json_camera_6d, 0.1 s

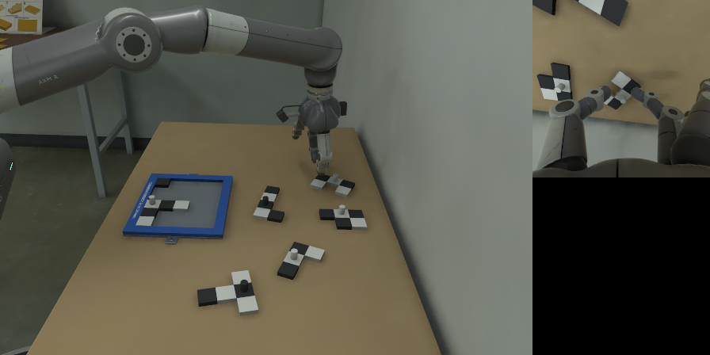R 131 -42 1083, 5 83 55, -16 -54 83, 33, tips 0 -29 175, 30 125 157, 0 28 178, -30 125 157. Base. Camera 588, 3 -86 -51
{"arm": {"position": [0.131, -0.042, 1.083], "rotation": [-0.986, 0.126, -0.109, -0.160, -0.538, 0.827], "gripper": 0.033, "thumb": [0.000, -0.029, 0.175], "index": [0.030, 0.125, 0.157], "middle": [0.000, 0.028, 0.178], "ring": [-0.030, 0.125, 0.157]}, "base": [0.000, 0.000, 0.000]}

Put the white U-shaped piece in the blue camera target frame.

{"arm": {"position": [0.132, -0.040, 1.085], "rotation": [-0.986, 0.120, -0.112, -0.159, -0.537, 0.828], "gripper": 0.034, "thumb": [0.000, -0.029, 0.175], "index": [0.030, 0.125, 0.157], "middle": [0.000, 0.028, 0.178], "ring": [-0.030, 0.125, 0.157]}, "base": [0.035, 0.000, 0.000]}
